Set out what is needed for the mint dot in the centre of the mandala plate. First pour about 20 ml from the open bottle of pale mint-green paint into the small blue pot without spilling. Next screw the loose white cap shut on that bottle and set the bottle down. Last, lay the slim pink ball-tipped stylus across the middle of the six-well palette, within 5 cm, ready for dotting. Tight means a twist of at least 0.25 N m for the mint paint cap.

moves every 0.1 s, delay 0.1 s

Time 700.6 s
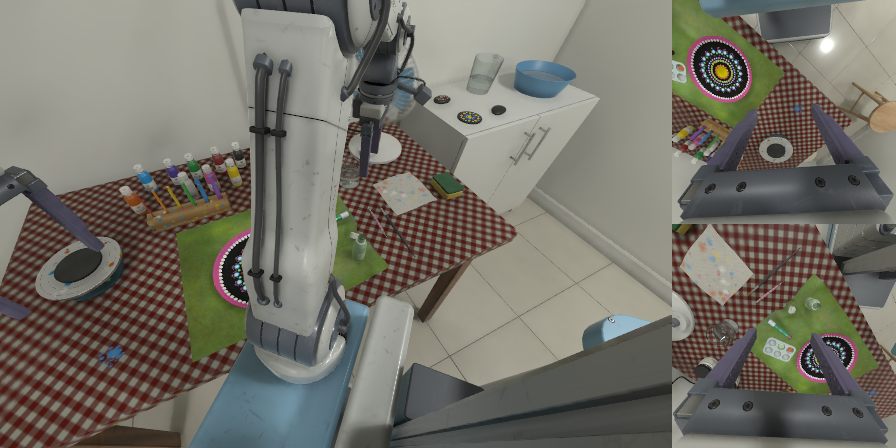C550 R518594374500600500466500406080e496505309 L420570288500600500466500406080e447505220

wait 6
R493508493495501498500
R486517485489501495500
R476529474479501488500
R471536466472501480494
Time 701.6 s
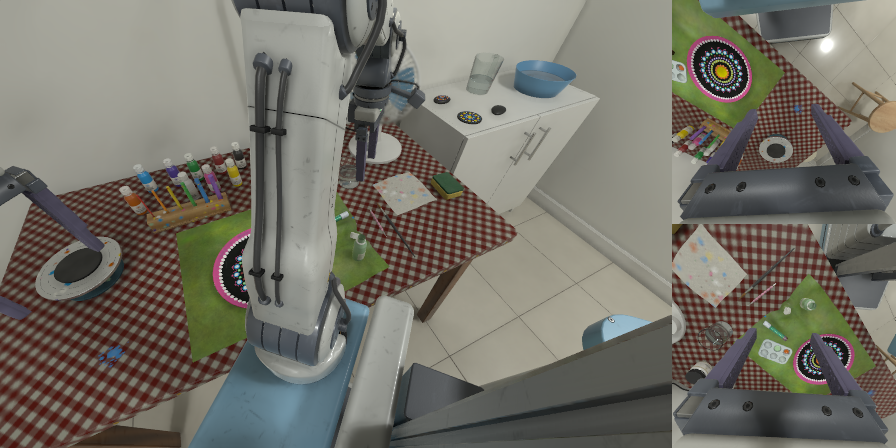C550 R514598371505599490465492407080e495506311 L420570288500600500466500406080e447505220

R470538463470498471500
R473536464473495464497
R476533468480489459500
R478531473486485458496
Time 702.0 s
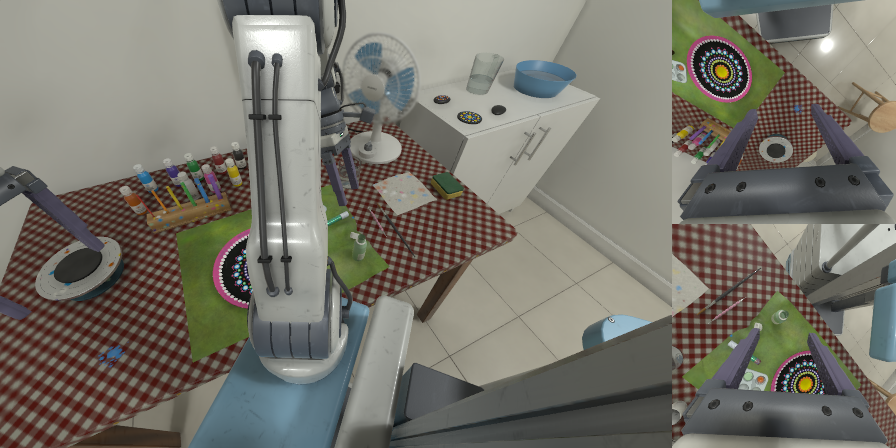C550 R505610359538584462463477410071e485512325 L420570288500600500466500406080e447505220

R479531476494479458500
R480533479500475460495
R483539482506470464500
R487546485509467469500
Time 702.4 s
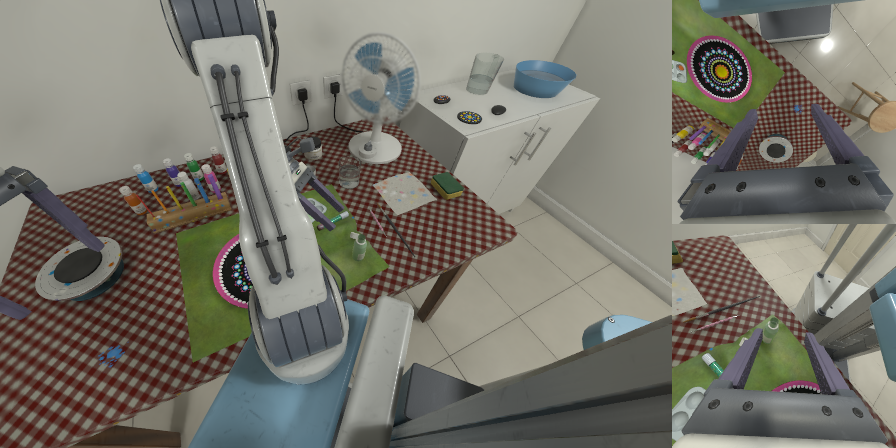C550 R499621352579555475478487403062e464522334 L420570288500600500466500406080e447505220

R497550491511467477500
R506551495510471484500
R514545499507480492500
R517536500
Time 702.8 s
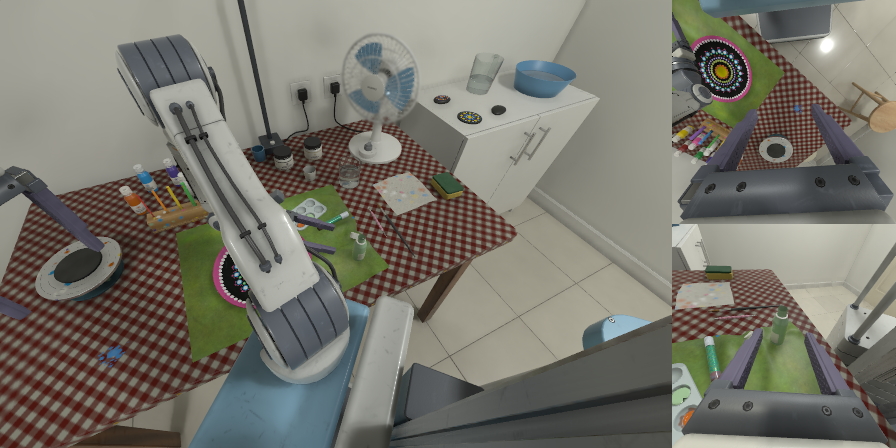C550 R500637350593536508509499400062e444540339 L420570288500600500466500406080e447505220

R513523501
hold
hold
hold
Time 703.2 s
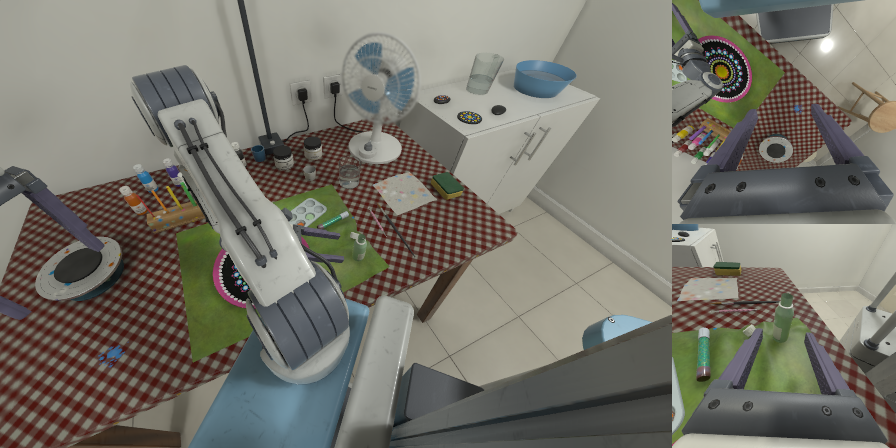C550 R503642350593536512513500401062e443546343 L420570288500600500466500406080e447505220

hold
hold
R512504501
R524509503500500500494
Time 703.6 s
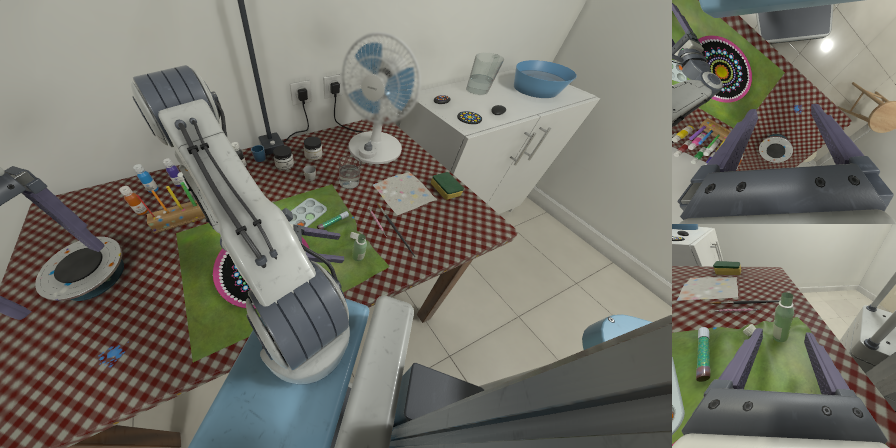C550 R503643350592536512513500401062e444546343 L420570288500600500466500406080e447505220

R537514504
R541515505
R538514504
R531512504
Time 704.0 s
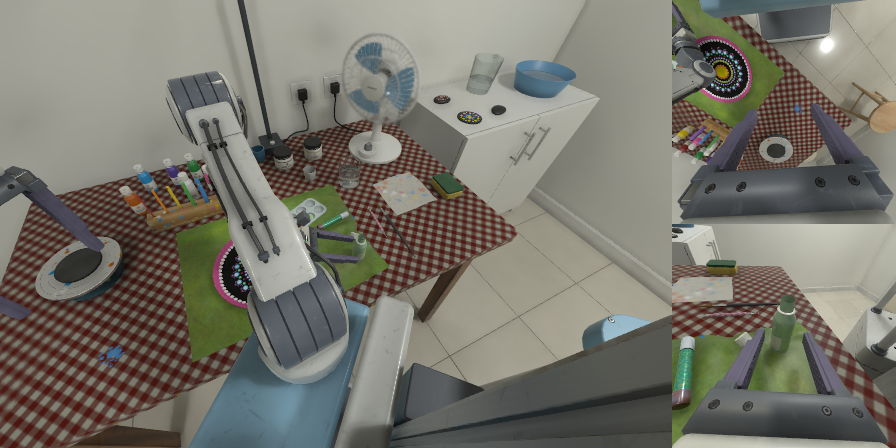C550 R515647352592536512513500401056e452551351 L420570288500600500466500406080e447505220

R520508502
R510504501500500500497
R504501500500500500497
hold
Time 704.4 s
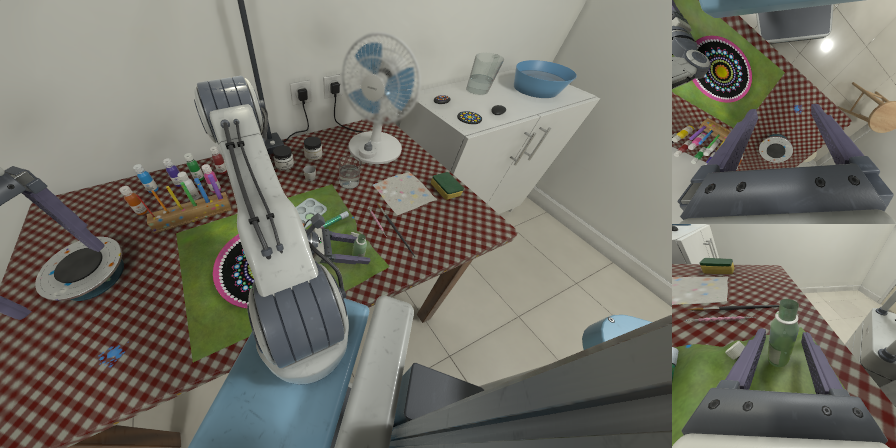C550 R520649352592536512513500401053e457553355 L420570288500600500466500406080e447505220

hold
R500500500500500500492
hold
R500500500500500500492
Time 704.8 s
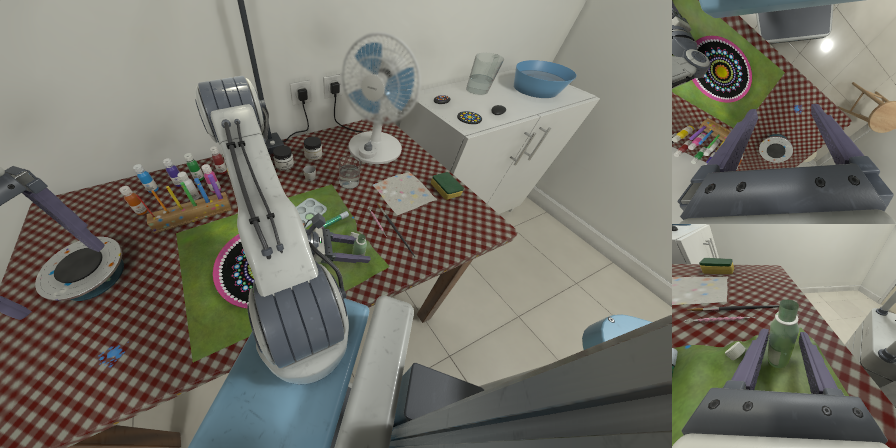C550 R520649352592536512513500401045e457553355 L420570288500600500466500406080e447505220

hold
R500500500500500500492
hold
R500500500500500500492
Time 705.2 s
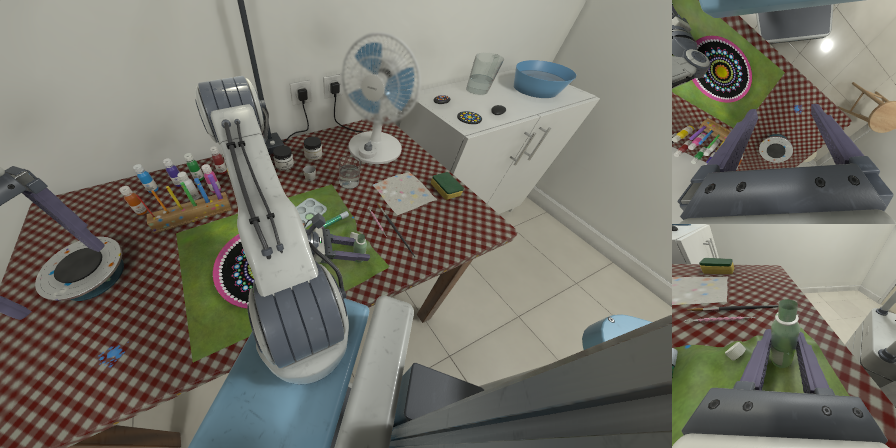C550 R520649352592536512513500401033e457554355 L420570288500600500466500406080e447505220

hold
R500500500500500500492
hold
hold
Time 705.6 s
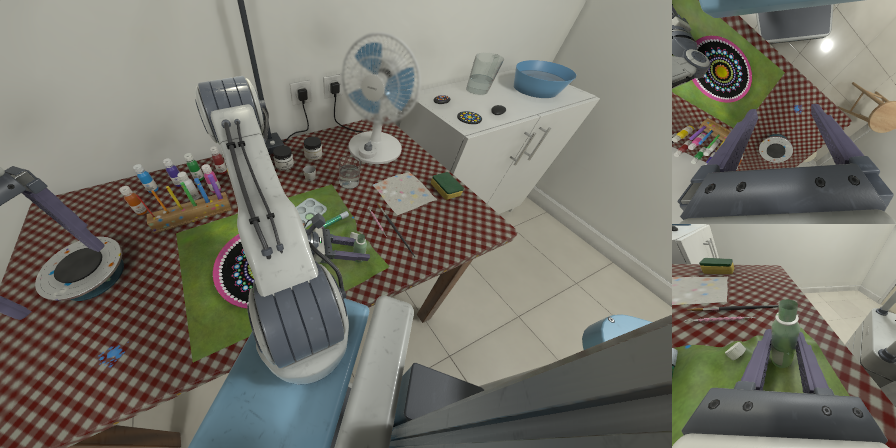C550 R520649352593536512513500401032e457554355 L420570288500600500466500406080e447505220

R499485502
R497469505
R494448510500497500500
R489436517500494500500
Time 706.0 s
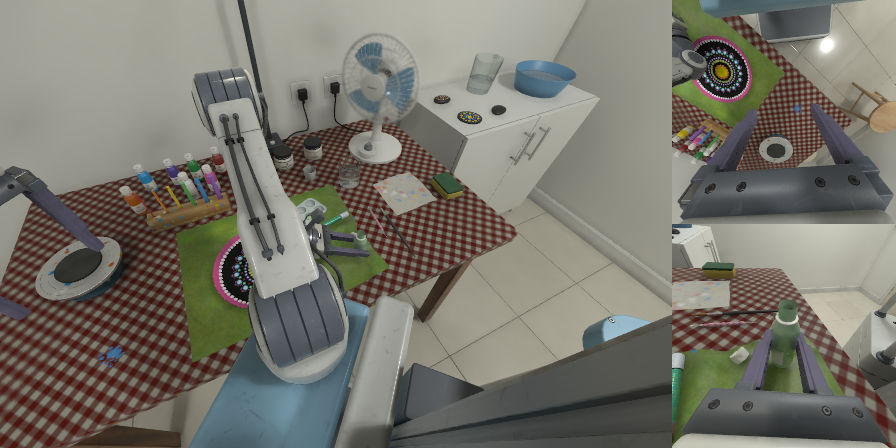C550 R519642354592536512513500401032e458545351 L420570288500600500466500406080e447505220

R480439531500489500500
R470450547500485500500
R461468561500481500500
R455481569500478500500
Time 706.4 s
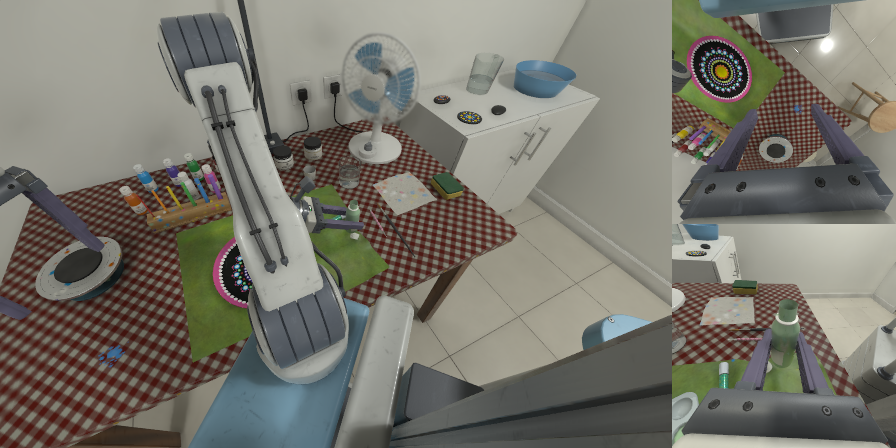C550 R511625366589537525527500404032e460529339 L420570288500600500466500406080e447505220

R452490573500475501500
R451494574500473501500
R450496575500471501500
R449496575499470501500
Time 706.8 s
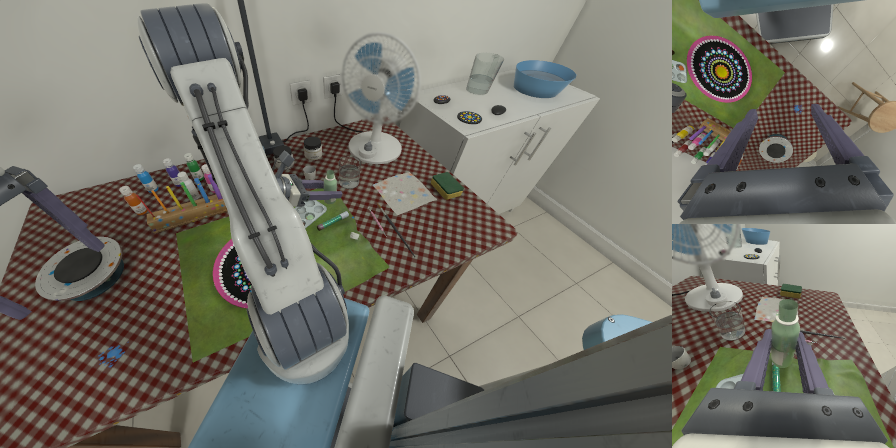C550 R496622389579538548552500415032e457529338 L420570288500600500466500406080e447505220

R448496575499469501500
R447496575499468502500
R447496574499467501500
R447496573498467500500
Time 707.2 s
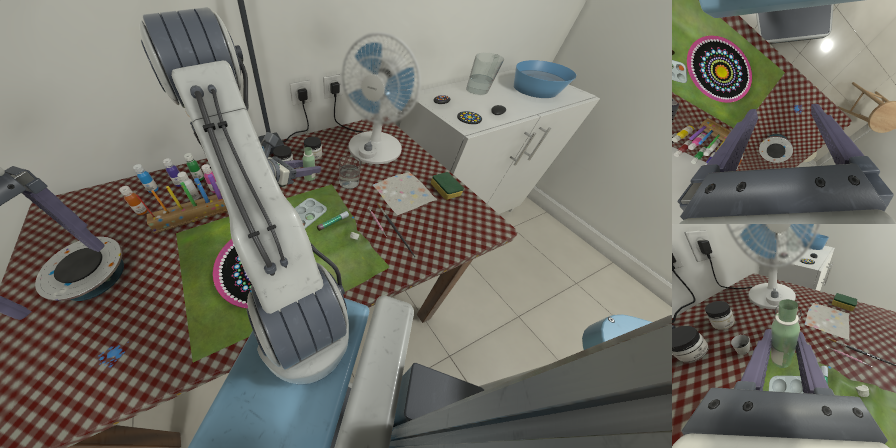C550 R480621413558540571578500437032e458530339 L420570288500600500466500406080e447505220

R448496571494465494500
R450497568491463487500
R453497563490462480500
R456497559490463475500
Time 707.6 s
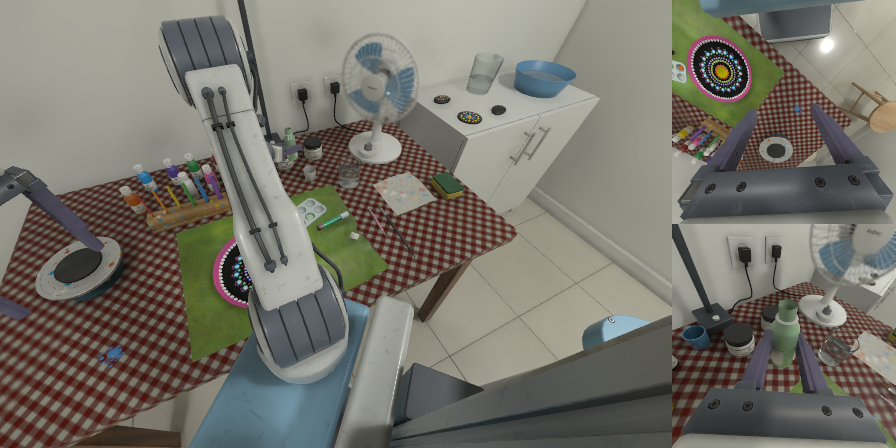C550 R463620435532541585595487471032e460533343 L420570288500600500466500406080e447505220

R458497555491464472500
R460499554493465470500
R461504555494465470500
R463512555496465470500
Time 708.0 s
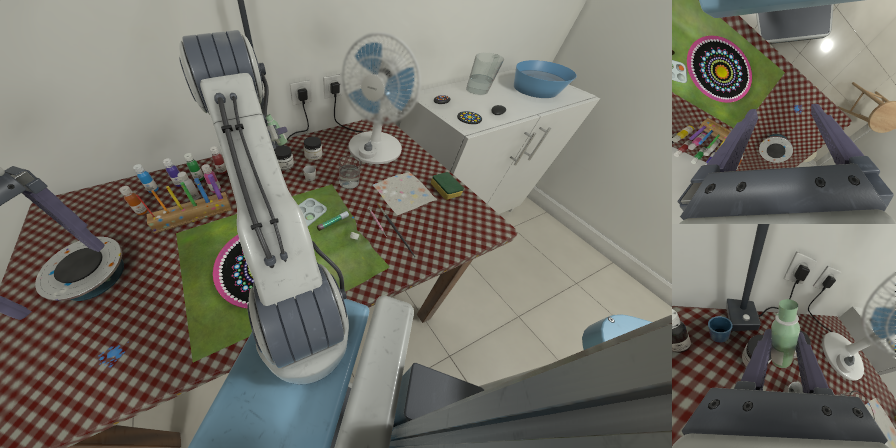C550 R450619453511542590589456510032e462539348 L420570288500600500466500406080e447505220

R470526552497468472500
R478537546499471475500
R487542536500478483500
R494539526500485490500
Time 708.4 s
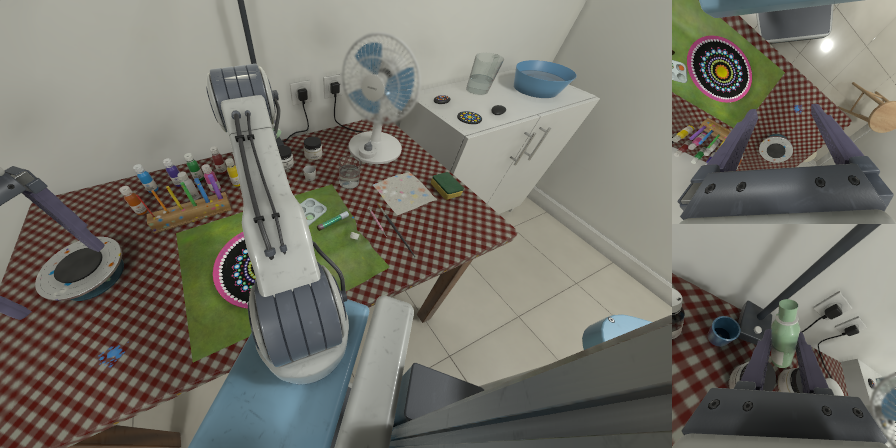C550 R441628468494543590566434536032e463553357 L420570288500600500466500406080e447505220

R498528515
hold
hold
hold
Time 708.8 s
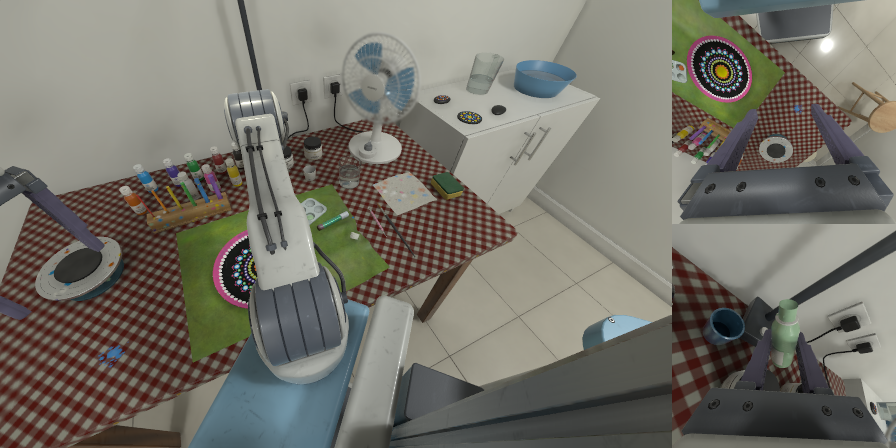C550 R441635472489544589561432541032e464561360 L420570288500600500466500406080e447505220

hold
hold
hold
hold
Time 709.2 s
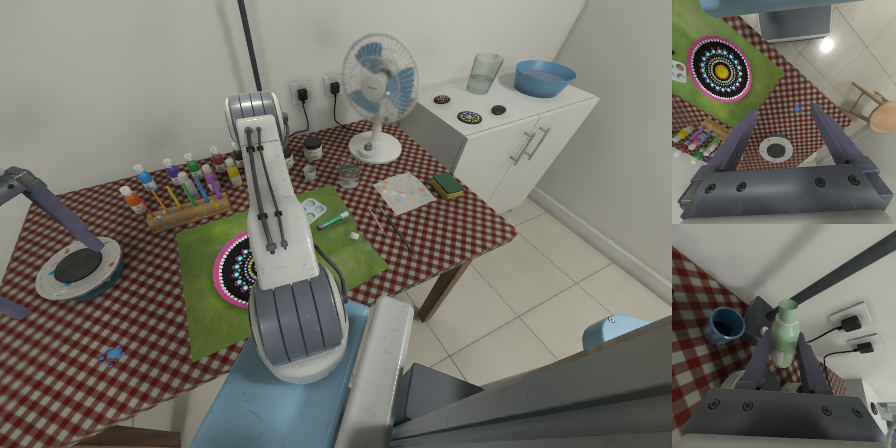C550 R441635472489544589561432541032e464561360 L420570288500600500466500406080e447505220

hold
hold
R499496502501496492500
R499493503502492484500
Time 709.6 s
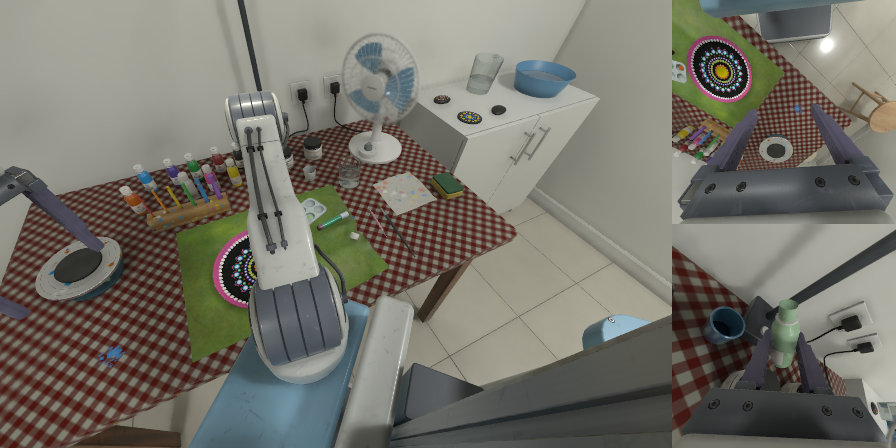C550 R441635472489544589560431541032e464561360 L420570288500600500466500406080e447505220

R498493505503488476500
R498497506503486473500
R498505506503486471500
R499511507504485470500
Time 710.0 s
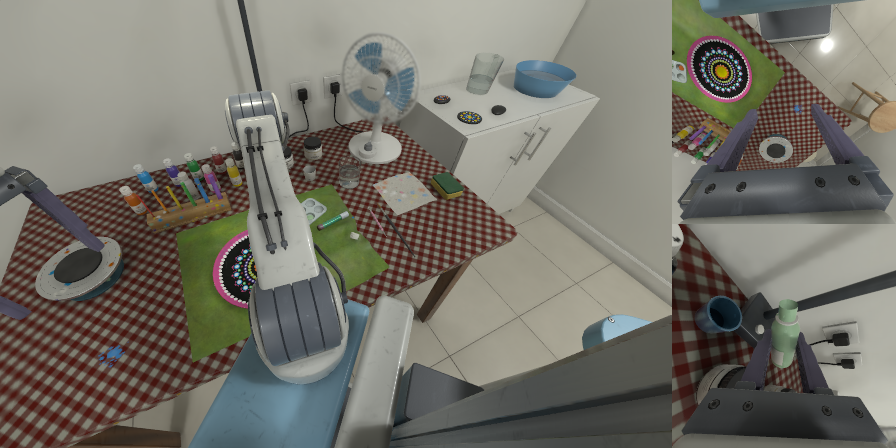C550 R440634474489544589533417545032e464562360 L420570288500600500466500406080e447505220

R499515507504485470500
R499515507504485469500
R498512507504485470500
R497508506504486470500
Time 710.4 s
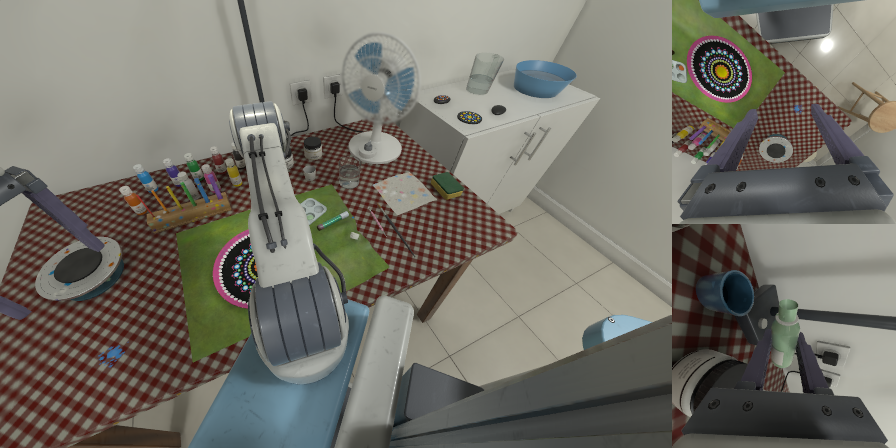C550 R440638476489544589496410544032e464568362 L420570288500600500466500406080e447505220

R496503505503487473500
R495500504503489477500
R497499502502493485500
R498499501501496492500
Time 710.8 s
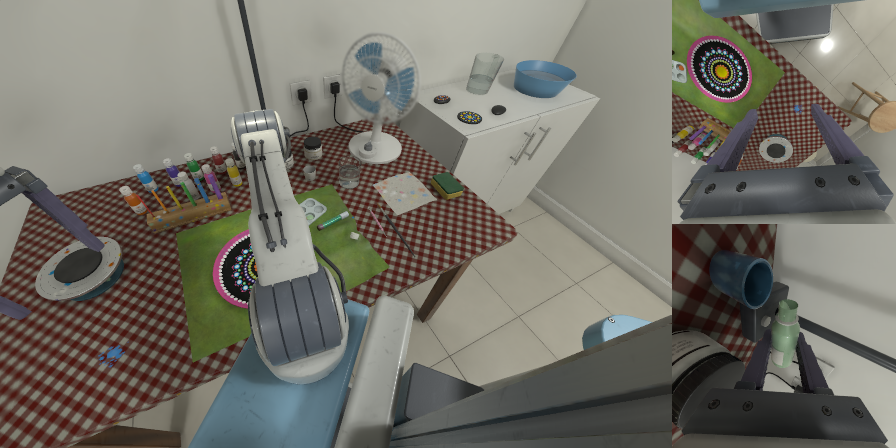C550 R439639477489543589467413538032e463571362 L420570288500600500466500406080e447505220

hold
hold
hold
hold
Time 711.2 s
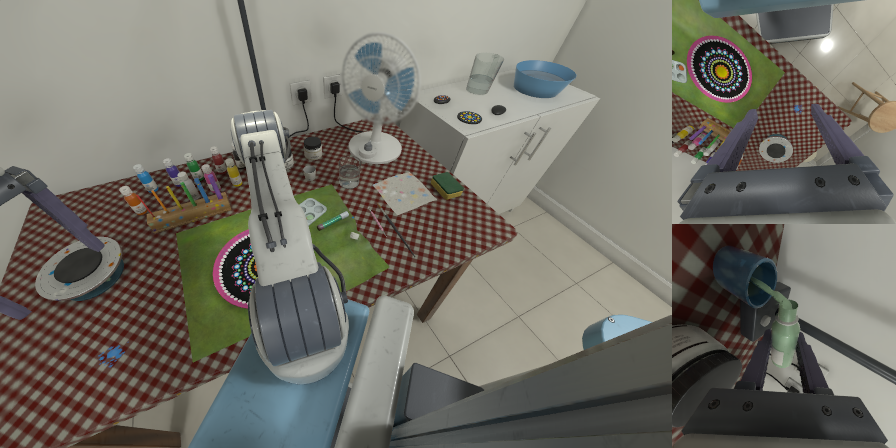C550 R438639477489544589465414537032e463571362 L420570288500600500466500406080e447505220

hold
R500500500
hold
hold
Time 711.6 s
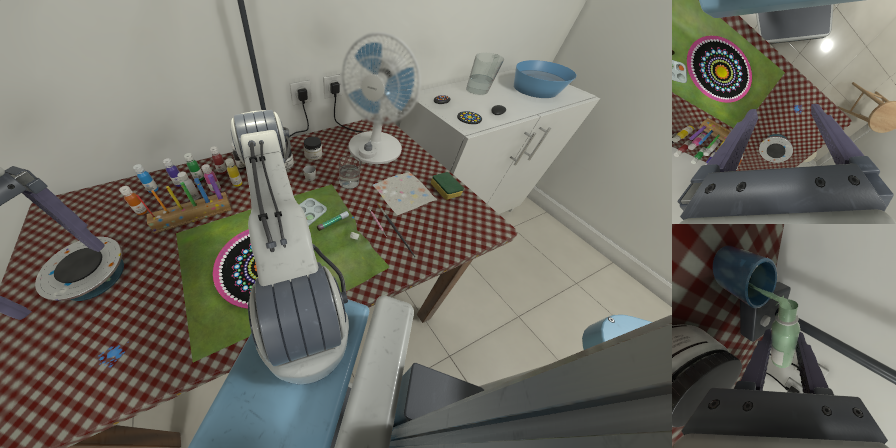C550 R438639478489544589465414537032e463571362 L420570288500600500466500406080e447505220

hold
hold
hold
hold
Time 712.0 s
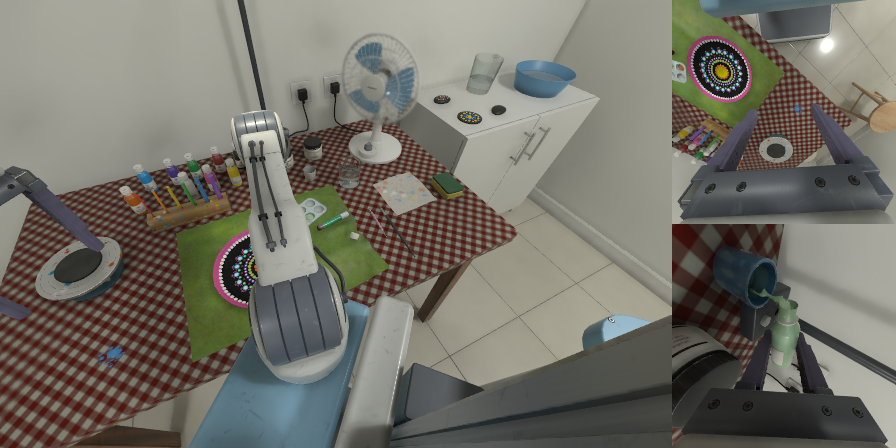C550 R438639478489544589465414537032e463571362 L420570288500600500466500406080e447505220

hold
hold
hold
hold
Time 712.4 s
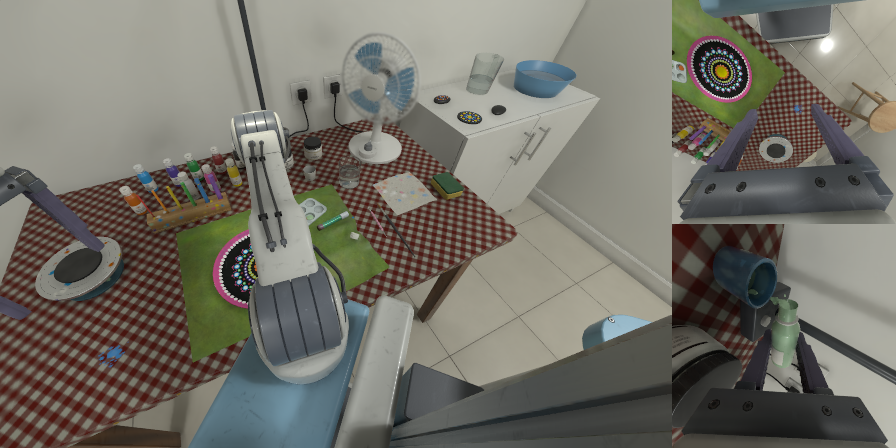C550 R438639478489544589465414538032e463571362 L420570288500600500466500406080e447505220

hold
R502500498499504509500
R504501496498509519500
R505500494496514528500
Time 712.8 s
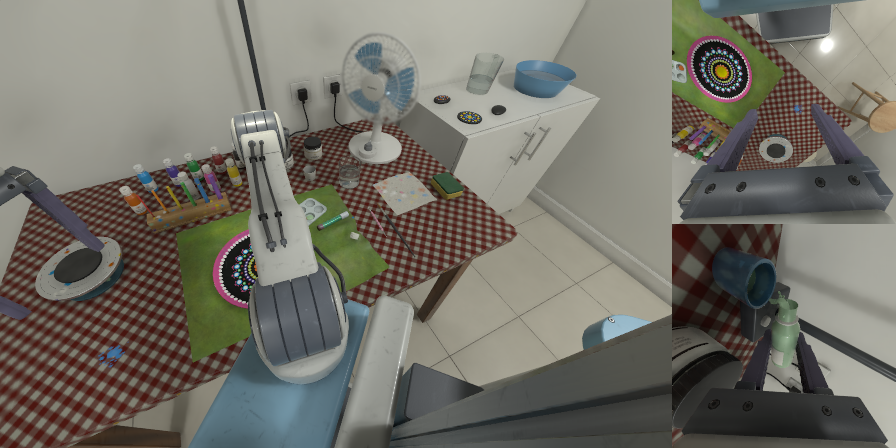C550 R439639477489544589472412539032e464570362 L420570288500600500466500406080e447505220

R505499493496516533500
R503498493496517535500
R502499493496517535500
R501501493496515532500
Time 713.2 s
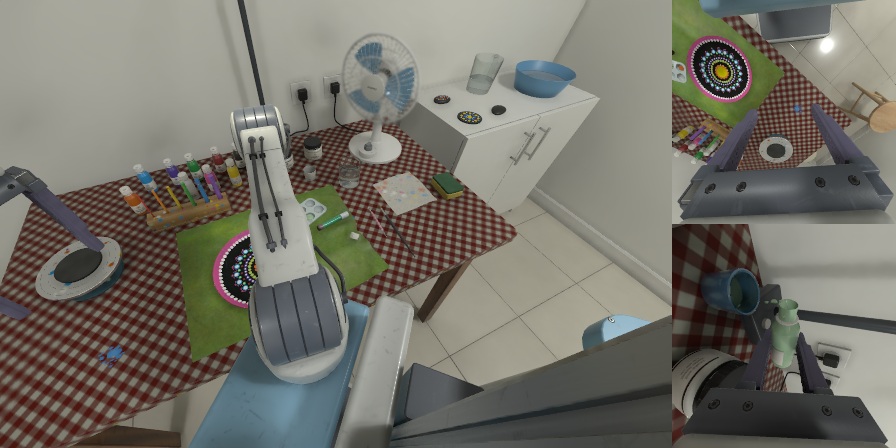C550 R440639475489544589513412545032e464567362 L420570288500600500466500406080e447505220

R501501494497513527500
R501501496498509518500
hold
hold
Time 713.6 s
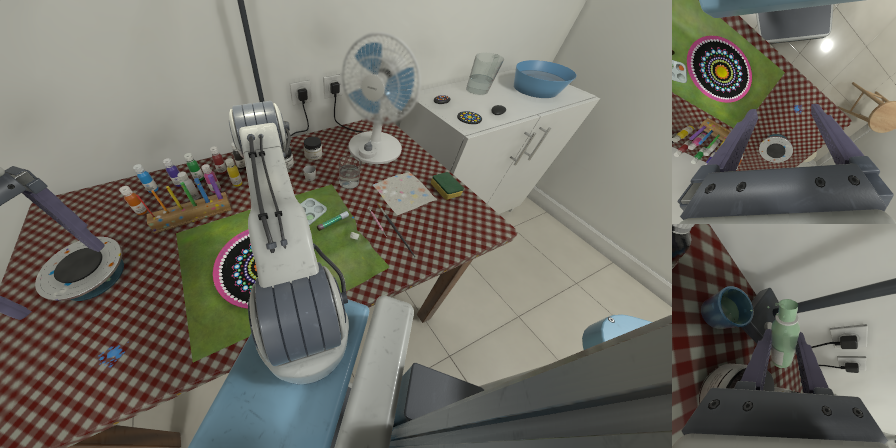C550 R440639473489544589538419544032e464566361 L420570288500600500466500406080e447505220

hold
hold
hold
hold
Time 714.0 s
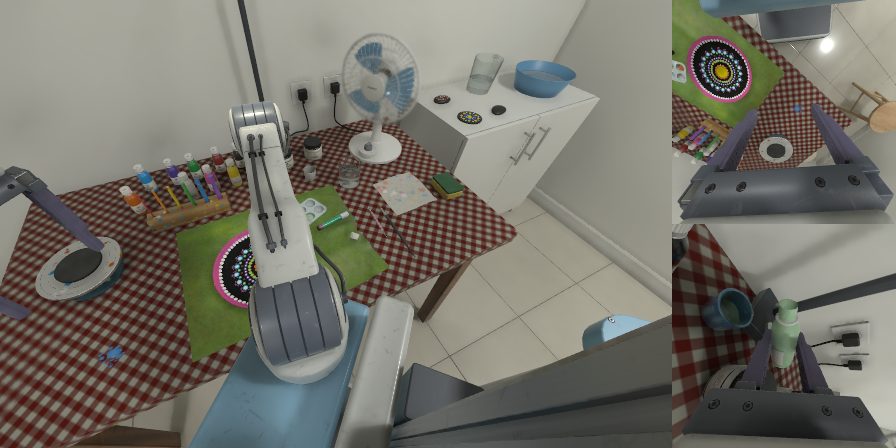C550 R440639473489544589539419544032e464566361 L420570288500600500466500406080e447505220

hold
hold
hold
R499487496499501503500
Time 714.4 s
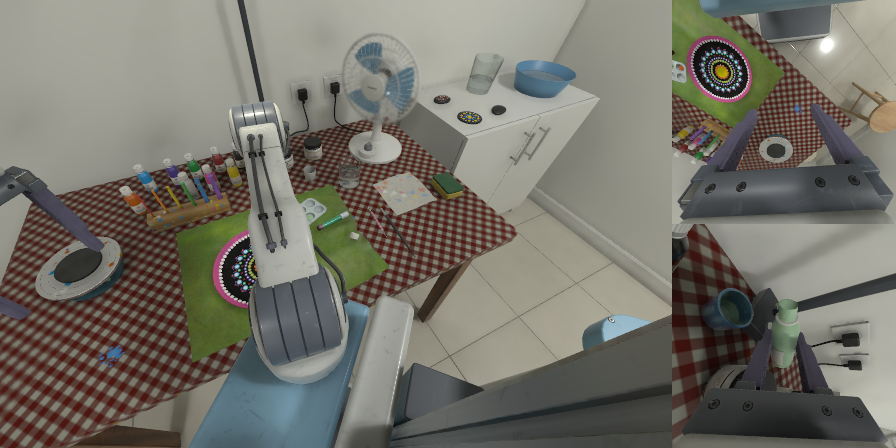C550 R440639473489544589539419544032e464566361 L420570288500600500466500406080e447505220

R498474490499503507500
R496460481498508517500
R495457472497513526500
R494463464496517534500
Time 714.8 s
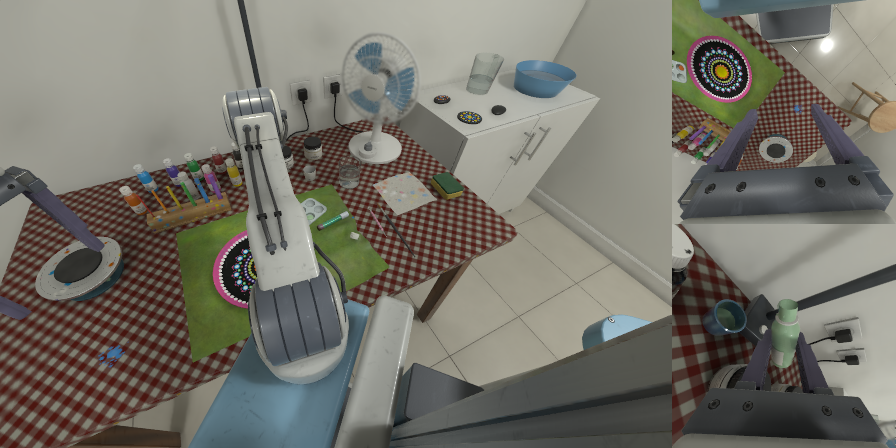C550 R439630469489544589553427542032e464555358 L420570288500600500466500406080e447505220

R494473459495519538500 L499501501
R495484456495520539500 L494508505500499497500
R495491453495520540500 L489515511501498494500
R494496449495520540500 L485520514501496491500
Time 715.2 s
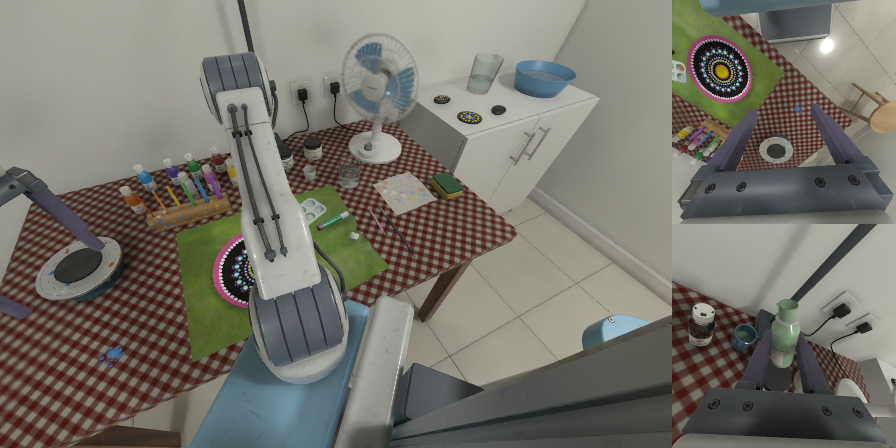C550 R437623455489544589586459531032e462542351 L418572289503600500467501406080e445506222

R494499445495519539500 L484522516502496490500
R493501437496515532500 L485522515502495490500
R492502430497511523500 L485522516502495489500
R488504425 L485522516502494488500
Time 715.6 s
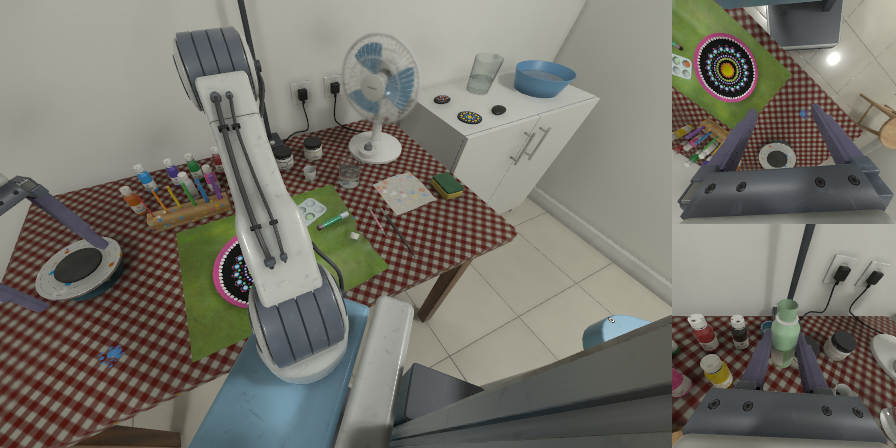C550 R435623436489544589599495515032e460533343 L413579294514599502472506404080e439509228

R485506423499503506500 L484523517502493486500
R481510424500500502500 L484524518502491485500
R477513425501498501500 L483524519503490483497
R474516426502495500500 L482525521503489482500
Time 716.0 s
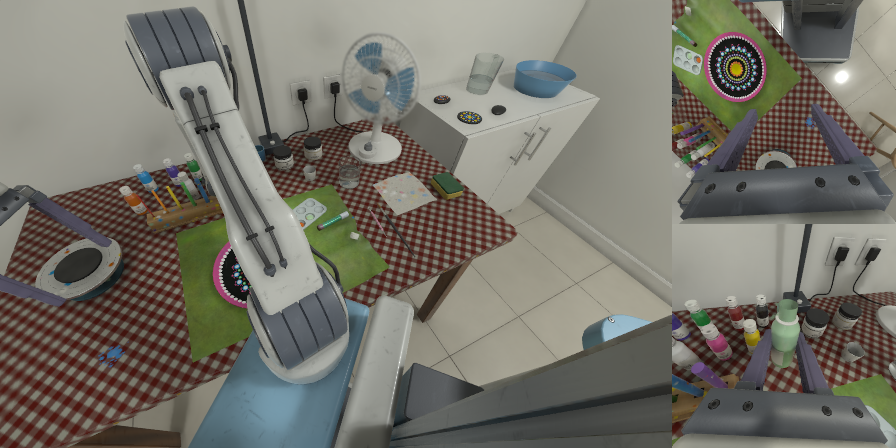C550 R429626409487543589599500514032e452529334 L408587301531595507484513402077e430515236

R471517427503493500500 L481526522504488481496
R470517427504491500500 L481526522504487481500
R469518428505490501500 L481525521504486481500
R469521429505490501500 L481525521504485480500
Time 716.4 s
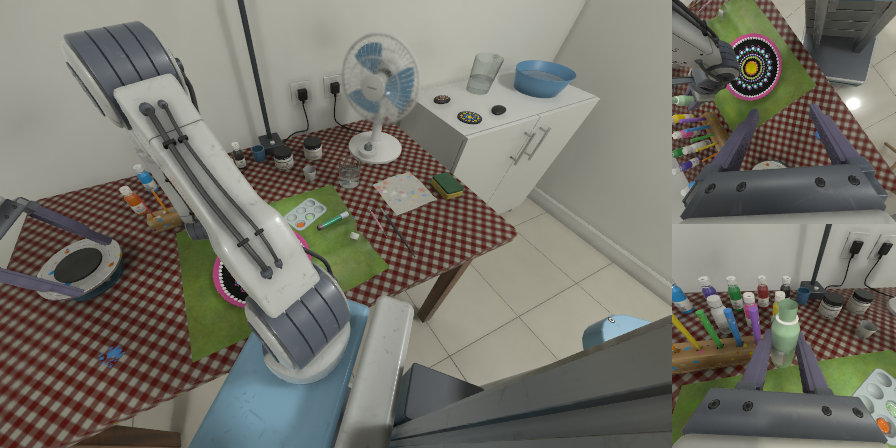C550 R421631388480540589598500522032e439532327 L402594307547587515498518402075e419525242

R470527433504491501500 L481525522504484480497
R475534445503493501500 L481525523504483480500
R480539459 L482525523503483481500
R487539474501497500500 L482526524503482481500
